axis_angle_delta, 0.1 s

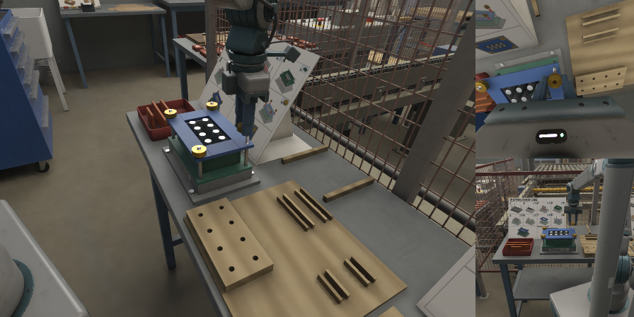R 559 -81 144, -1 0 -100, -49 -87 0, 27. Base. Camera 143 -403 427, 64 51 -57, 64 -76 3

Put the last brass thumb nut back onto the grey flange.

position: 0.4 -0.3 -0.3; rotation: -0.03 -0.73 0.68 0.7; gripper: 1.8
base: 0.0 0.0 0.0
